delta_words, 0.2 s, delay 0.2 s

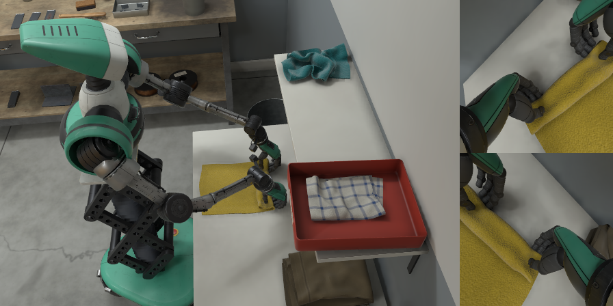R 78 1442 1039, -24 97 2, 94 22 25, 19, tips 15 30 125, 21 65 125, 4 64 125, -12 64 121, -27 66 109. L 73 1441 1207, -23 97 -7, -96 -22 16, 21, tips 15 -28 124, 21 -63 126, 4 -64 125, -13 -65 121, -28 -66 109. Base. Camera 2241, -4 74 67, 100 6 0

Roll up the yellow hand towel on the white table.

R left 7 up 2 near 1 tipaway 2 cw 1 tipright 8 close 12t500506500i500493500m500493500r500492500l500493500 L left 6 up 3 away 3 tipnear 1 ccw 1 tipright 8 close 13t500494500i500509499m500508500r500509500l500507500 B500500500
